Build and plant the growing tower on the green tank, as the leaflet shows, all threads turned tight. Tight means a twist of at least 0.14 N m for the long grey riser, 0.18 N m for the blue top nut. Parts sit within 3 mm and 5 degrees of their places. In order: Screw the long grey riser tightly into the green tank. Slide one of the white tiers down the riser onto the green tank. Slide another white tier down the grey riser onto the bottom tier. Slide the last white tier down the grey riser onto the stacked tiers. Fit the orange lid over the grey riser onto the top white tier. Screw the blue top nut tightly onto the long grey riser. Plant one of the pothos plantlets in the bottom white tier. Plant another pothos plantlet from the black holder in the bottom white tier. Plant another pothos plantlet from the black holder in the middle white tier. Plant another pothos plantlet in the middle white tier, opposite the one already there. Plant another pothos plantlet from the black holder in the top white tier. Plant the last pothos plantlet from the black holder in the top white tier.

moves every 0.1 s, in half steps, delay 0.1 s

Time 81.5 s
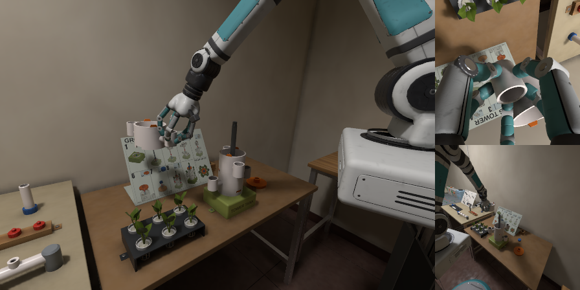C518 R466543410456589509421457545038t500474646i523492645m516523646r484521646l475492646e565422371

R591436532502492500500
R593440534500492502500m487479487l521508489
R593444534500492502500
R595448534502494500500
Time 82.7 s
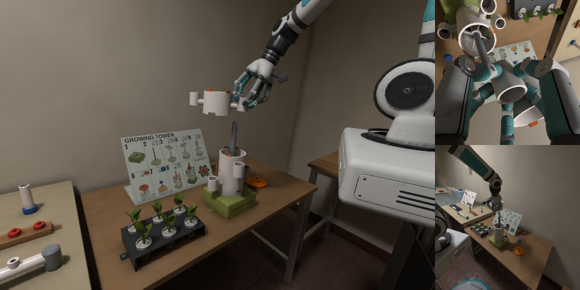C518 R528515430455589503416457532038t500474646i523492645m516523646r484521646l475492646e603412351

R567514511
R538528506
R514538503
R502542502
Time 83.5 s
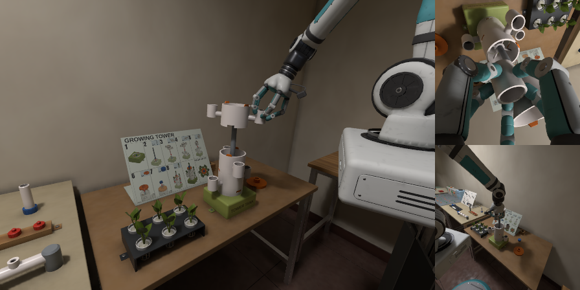C518 R543527432456590502415457531038t500474646i524492645m516523646r484521646l475492646e602412354

hold
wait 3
R500498500
R500498500502500504500
hold
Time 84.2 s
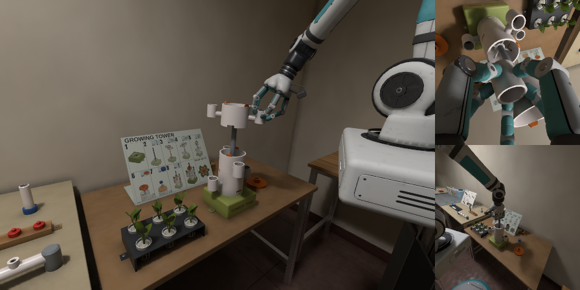C518 R543527432456590502415457531038t500474646i524492645m516523646r484521646l475492646e602412354

hold
R500502498498502500500
R500510498498502498500
R502518500500502498500
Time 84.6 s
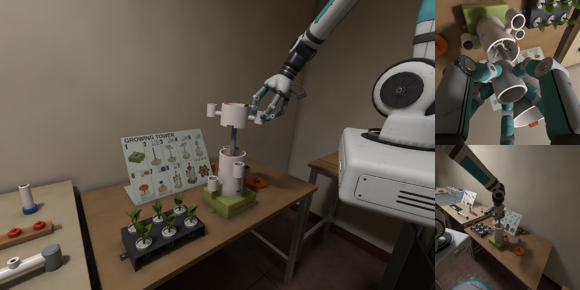C518 R543527432455589502416456531038t500474646i524492645m516523646r484521646l475492646e602412354

R502526500500502500500
R502534500500502500500t500515493i485507493m487478486r515480486
R502542500
R502560500
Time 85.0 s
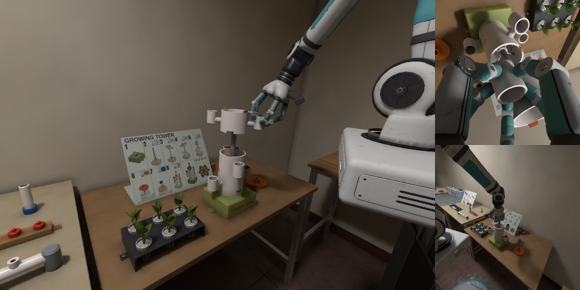C518 R543533432457590502415459533038t500474646i524492645m516523646r484521646l475492646e600412359

R502574498
R502568500
R502552500
R502534498
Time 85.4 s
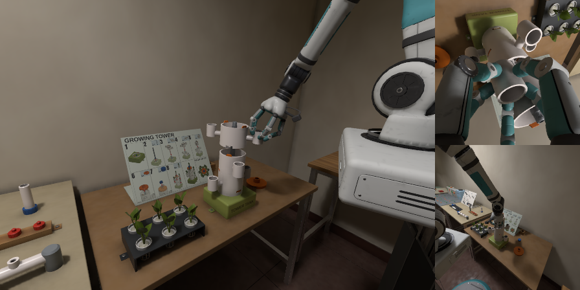C518 R543548432457590502415459533038t500474646i524492646m517522646r485521646l475492646e595414370

R502522498
R502512498
R502506498
R502502500i484508492m485479485r514480486l520506489
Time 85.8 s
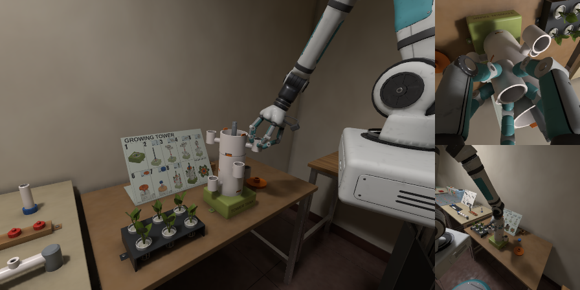C518 R543554432458591502415459533038t500474646i524492646m517522646r485521646l475492646e593415376

hold
hold
hold
R500496498500500500500t500508497i492504497m492489494r507490494l511504495
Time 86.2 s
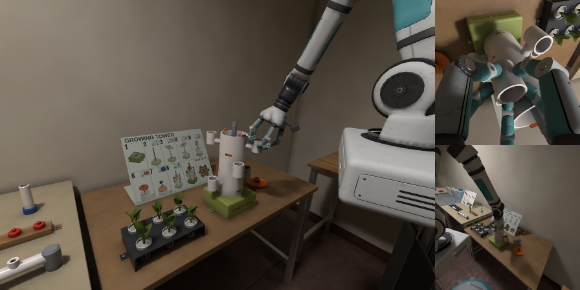C518 R543555432457590502415459533038t500474646i524492646m517522646r485521646l475492646e593415376

Rt500501500i499500500m500499500r501500500l501500500
R502494500t500499500i501500500m501500500r500501500l499500500
R502494500m501500500
R502490500t500499499i501500499m500500499r500500499l500500499
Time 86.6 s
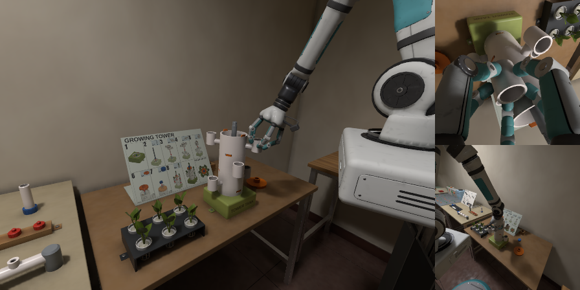C518 R543554432458591502415460533041t500472647i525491646m517524647r484523647l474491646e593415376

R502482498m500500499r500500499l500500499
R502462498t500495499i505498500m502503499r498503499l496499499
R502446500t500497500i503499501m501501500r499502500l497499500
R505450509502502502500t500496500i505499500m502503500r497503500l496499500
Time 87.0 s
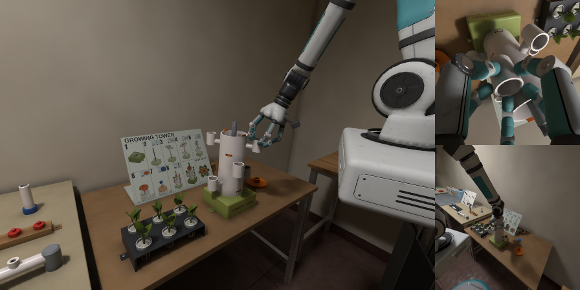C518 R543552432458591502415460533044t500471646i526491645m518525646r483524646l473491646e594414372

R512464523504504502500t500498501i503499501r498502501l497499501
R522474559506510499500
R531482590507514495500i502500501
R531506604505516490500i501500500
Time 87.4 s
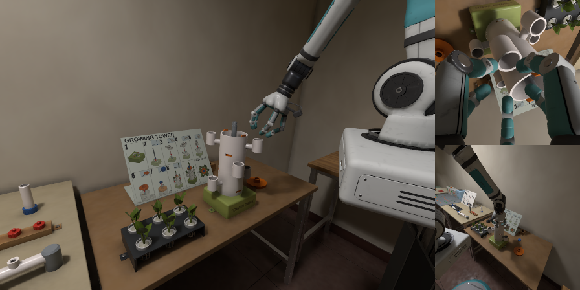C518 R545542436457590505416458535051t500466646i531490646m520527646r481527646l469490646e597413367

R527534603501514486500
R520566597498510484500
R515588588494508481500
R512602576492506481500
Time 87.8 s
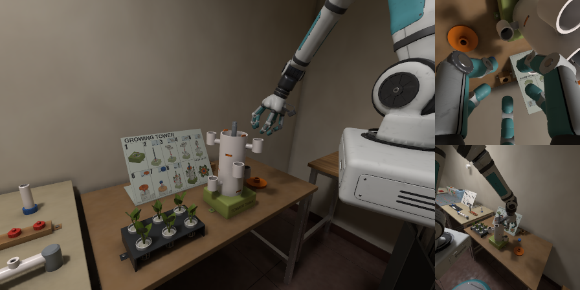C518 R551548461467594511417465543052t500466647i532489647m520528646r480527647l468490646e593418385

R511610566492504481500
R514614560494504481500
R514614556494504481500
R516614554494504481500
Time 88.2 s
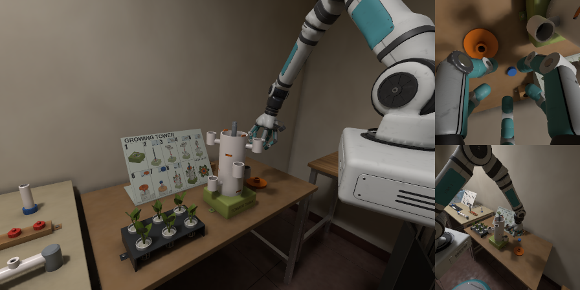C518 R555572476481598505414480548052t500466647i532489646m520528646r480527647l468490646e586433409

R517616550494504479500
R515614544496502479500
R515608534498502484500
R508582517501502490500
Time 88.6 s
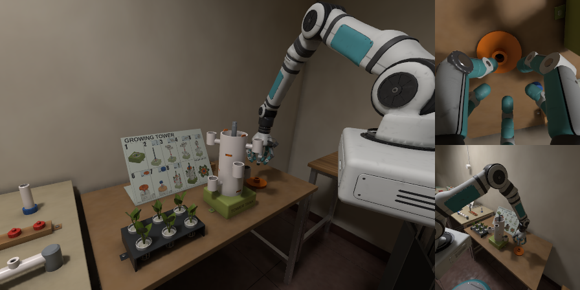C518 R558597488495600500414496551052t500466647i532489646m520528646r480527647l468490646e580455426

R504552504
R500524498502500498500
hold
hold
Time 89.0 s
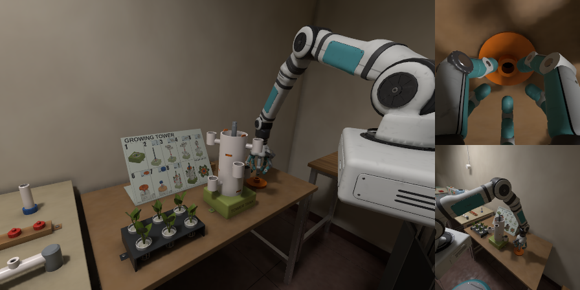C518 R560610490500600500414500551052t500466647i532489646m520528646r480527647l468490646e578466431

hold
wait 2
R500496496
hold
hold
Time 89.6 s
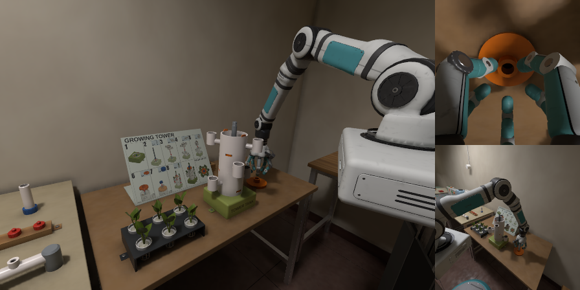C518 R560610490500600500414500551052t500466647i532489646m520528646r480527647l468490646e578466431

hold
R500512498500498500500
R500526498
R500538498
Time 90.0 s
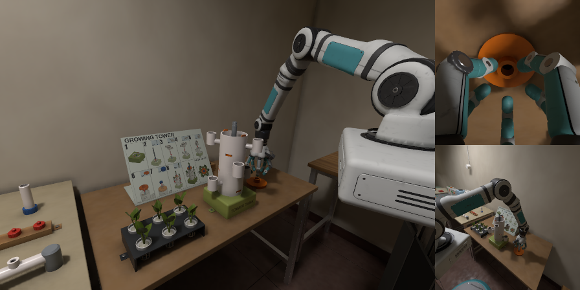C518 R560612490500600500414500551052t500466647i532489646m520528646r480527647l468490646e578467431

R500542498t500502500i499501500r501499500l501500500
R500536498t500505500i495502500m498497500r503496500l504501500
R502522498t500508500i492503500m495494500r505493500l508502500
R502512498t500510500i490503500m494491500r506491500l510503500
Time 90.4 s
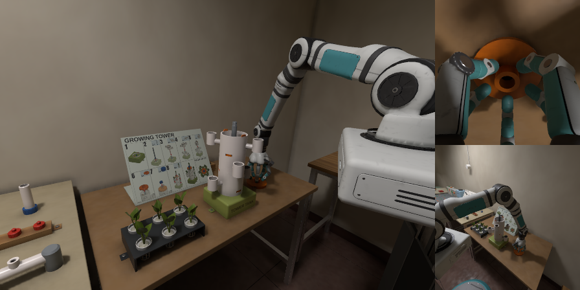C518 R560620490500600500414500551047t500469647i530491647m520527646r482525647l470490646e577474433

R500508498t500511500i489503500m493491500r507490500l511504500
Rt500511500i489504500m493491500r507490500l511504500
R500500498t500501499i498500499m496495500r501499499l501501499
Rt500504497i493502496m497495497r505494495l506502496
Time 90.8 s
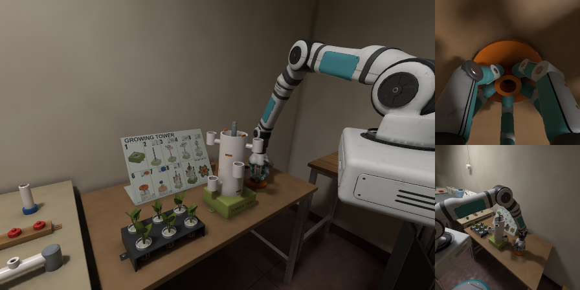C518 R560621490500600500414500551030t500478648i522493649m514520648r486519649l478493648e577475434

Rt500508494i487503492m493491493r509488491l512504492
Rt500512494i484505491m491488491r511486490l516506491
R500494498
R500484498t500510495
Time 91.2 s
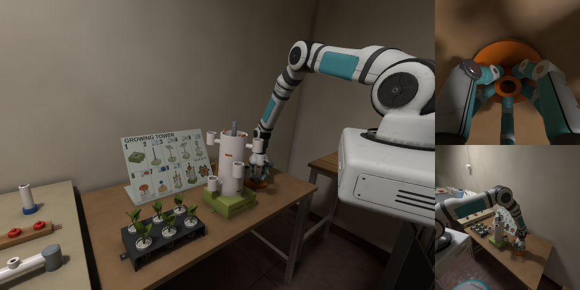C518 R560622490500600500414500551029t500478646i522493647m514519646r487518647l478492646e577476434

R500466498m491489493r509487492l514505493
R499450494
R492426485500496500500
R485408472500490500500
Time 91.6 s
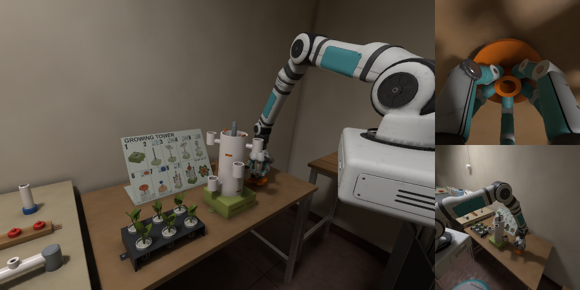C518 R559614489500600500414500550029t500478646i522493647m514518646r487518647l478492646e578470432

R480396464500484500500
R480394460498478500500
R480394462498474500500
R480394464500472500500
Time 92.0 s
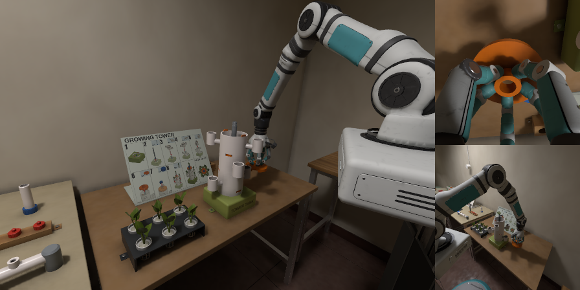C518 R555592482500600500408500538029t500478646i522493647m514518646r487518647l479492646e577452423

R480392464500472500500
R480392464498470500500
R480392466498468500500
R479392468498468500500i484503492m490490493r510487492l514506493
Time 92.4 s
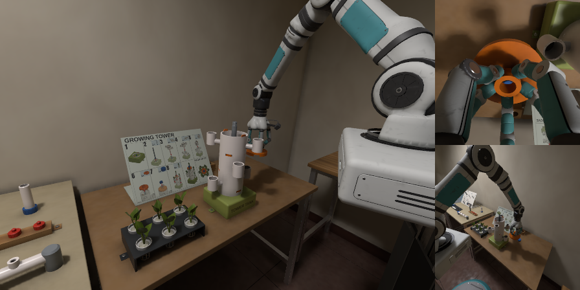C518 R550569475500600500401500517029t500478646i522493647m514518646r487518647l479492646e579436409

R479392468500468500500
R477394467500466500500
R473394467498466500500
R472396465498464500500
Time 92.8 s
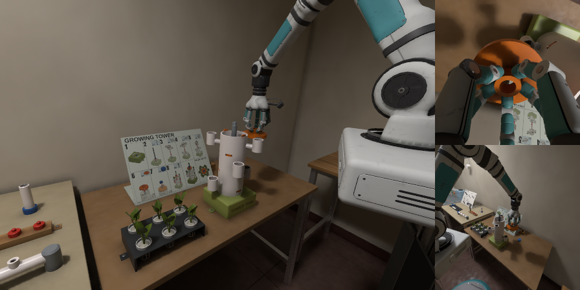C518 R545546468500600500400500492029t500478646i521493647m514519646r487518647l478492646e582425395

R464402458500464500500
R455410451500464500500
R444428440498462500500
R435448433498462500500
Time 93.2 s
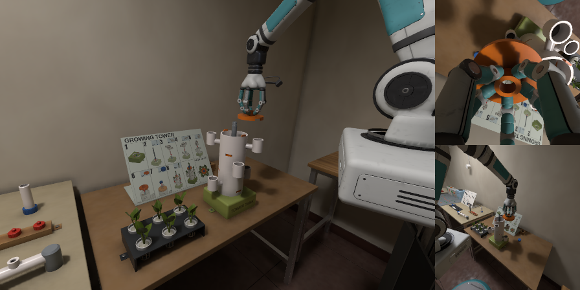C518 R538528460500600501405500469029t500478646i521493647m514519646r487518647l478492646e585418382

R429476428500468502500
R433500431500478502500
R455516449498488500500
R477524473
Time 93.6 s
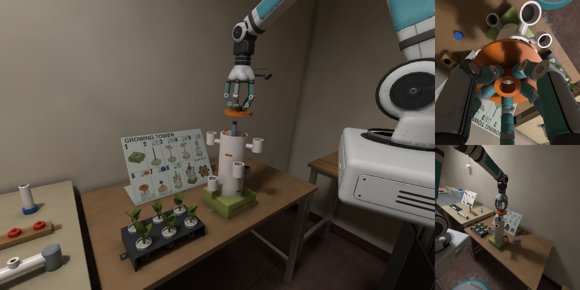C518 R521522443500600500416500446029t500478646i521493647m514519646r487518647l478492646e583416375

R493532491
R500534498500500502500
R502520500
hold
